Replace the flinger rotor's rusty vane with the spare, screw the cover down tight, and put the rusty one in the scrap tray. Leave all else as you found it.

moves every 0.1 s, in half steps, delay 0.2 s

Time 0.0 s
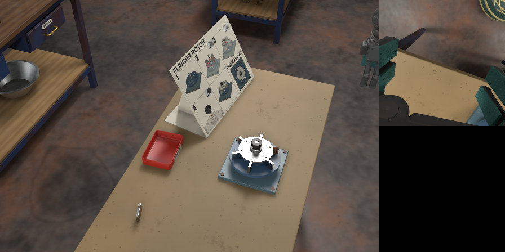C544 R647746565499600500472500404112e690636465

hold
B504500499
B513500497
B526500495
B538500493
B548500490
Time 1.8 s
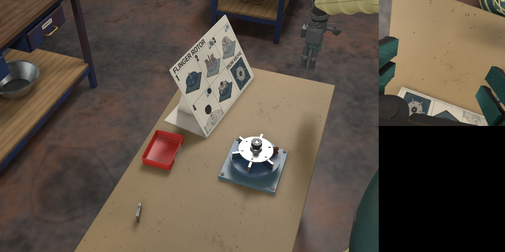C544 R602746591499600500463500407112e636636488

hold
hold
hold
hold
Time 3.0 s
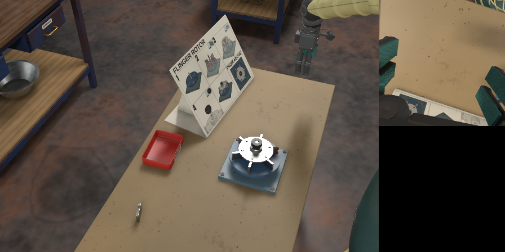C544 R595752586504600497460499408112e636636492

R449534451495508491500e508502534
R444534447495508491500e511500535
R442530439498508492500e511500540
R441530432499508494500e515500542
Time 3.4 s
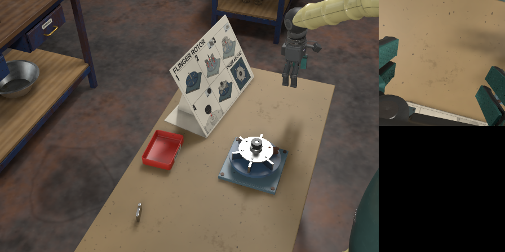C544 R584759576510599493454499411112e637636499

R441526428500508496500e516502544
R442520423500510496500e516502544
R442514418502510496500e517504546
R444508414504508500500e519504545
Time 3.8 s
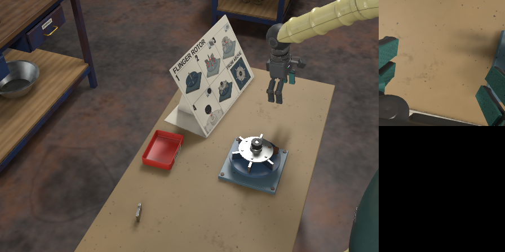C544 R571765561515599493448502415112e639637507

R447504415504508502500e520504546
R452496415503510505500e520506546
R454492416503510505500e519506545
R458486418504508507500e518508543
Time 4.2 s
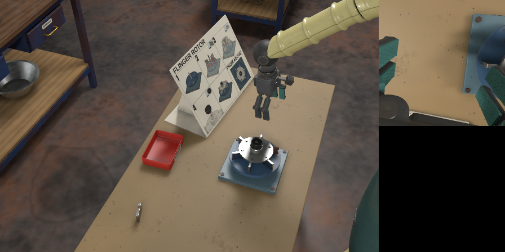C544 R559766542515599496442505418112e642638515

R464482421503508510500e518508540
R469480426503508510500e517506538
R473476432501508511500e516508537
R477478439500508509500e514508533
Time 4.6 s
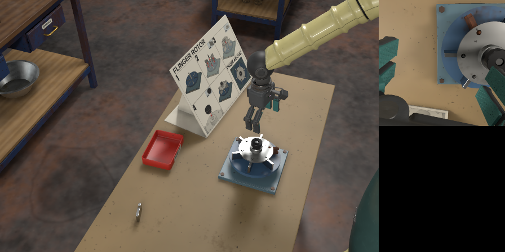C544 R551763525509600499437505422112e645639522

R483478445500508509500e514508529
R486480455500506509500e511506524
R489482465499504507500e509504520
R493486472499504505500e507504517
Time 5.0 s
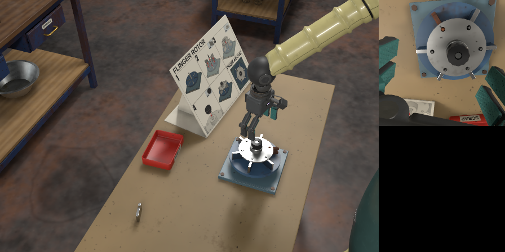C544 R547758513503600500433502426112e648640527

R496492481e504502511
R498496492e504502507
Re502502503
R500500500
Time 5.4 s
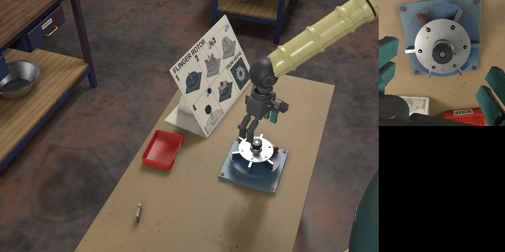C544 R546756509500600500431500427112e649641529

hold
hold
R500508500501520502495
R502516499501542502485e493486460
R502518496500566500500e491488464
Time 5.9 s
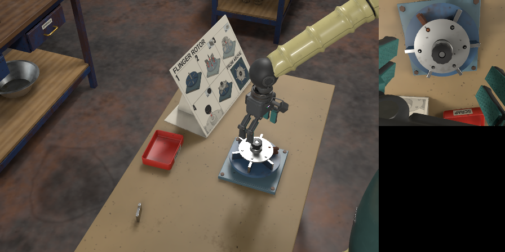C544 R546756509500600500430500429112e649640527

R501518497500586500490e489494472
R500518500500596500500e489496476
R502518499502598499489e489496476
R502518499502598499500e488496475
